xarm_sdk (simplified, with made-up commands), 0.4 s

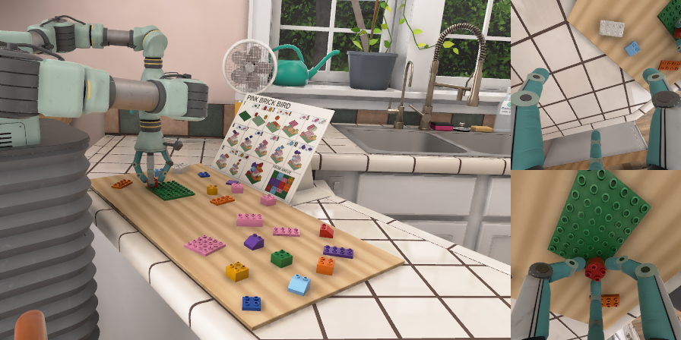R 465 97 36, 1 -1 -100, -100 5 -1, 34, tips 0 -26 145, 21 12 145, -21 12 145. L 600 320 193, 0 0 -100, -44 -90 0, 142, tips 0 82 147, 71 -41 147, -71 -41 147. Base. Camera -137 -999 442, 65 70 -28, 74 -67 5
right.set_servo_cartesian([464.7, 97.0, 36.2, -179.5, -0.6, -93.1])
right.set_gripper_position(205)
right.move_thumb(0.0, -26.3, 144.6)
right.move_index(21.4, 12.3, 144.6)
right.move_middle(-21.1, 12.3, 144.5)
left.set_servo_cartesian([600.1, 320.1, 193.3, 180.0, -0.3, -26.2])
left.set_gripper_position(850)
left.move_thumb(0.0, 82.0, 146.6)
left.move_index(71.1, -41.0, 146.5)
left.move_middle(-71.1, -41.1, 146.5)
base.move(0.0, 0.0, 0.0)

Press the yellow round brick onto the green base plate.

right.set_servo_cartesian([482.3, 77.5, 70.5, -179.4, -0.4, -99.7])
right.set_gripper_position(267)
right.move_thumb(0.0, -30.6, 146.7)
right.move_index(26.0, 14.7, 146.1)
right.move_middle(-25.8, 14.8, 146.0)
left.set_servo_cartesian([600.1, 320.1, 193.2, 180.0, -0.3, -26.2])
base.move(-0.1, 0.0, 0.0)
